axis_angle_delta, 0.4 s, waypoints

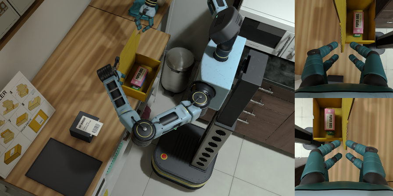R 500 -193 229, 6 53 -85, 100 1 7, 11, tips 19 -15 129, 19 12 128, -19 13 128, -19 -12 128. L 495 166 227, 8 -53 -85, -100 -3 -7, 27, tips 19 22 131, 19 -21 131, -19 -22 131, -19 21 131. Base. Camera 103 979 1520, 13 -51 -85, -92 -38 8

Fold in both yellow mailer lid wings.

right position: 0.3 2.3 -3.7; rotation: 0.57 -0.60 -0.57 0.4; gripper: 2.8; thumb: 0.0 -0.7 0.2; index: 0.0 1.0 0.3; middle: 0.0 1.0 0.3; ring: 0.0 -1.0 0.3
left position: 0.3 -2.3 -3.6; rotation: -0.13 -0.89 0.43 0.4; gripper: 2.8; thumb: 0.0 0.1 0.0; index: 0.0 0.0 0.0; middle: 0.0 0.0 0.0; ring: 0.0 0.0 0.0
base: 0.0 0.0 0.0
